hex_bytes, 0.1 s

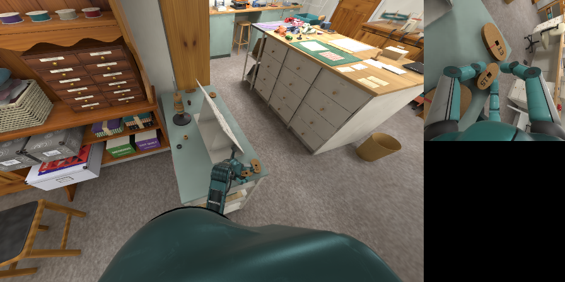R 180 659 312, 77 62 14, 44 -37 -82, 33, tips 0 -26 152, 19 11 151, -23 13 153. Base. Head -24 52. Camera 1462, 0 79 61, 100 0 0

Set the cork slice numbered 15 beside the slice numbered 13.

8048037FA800800800C638007EB8078008008007ED806806800800800800800
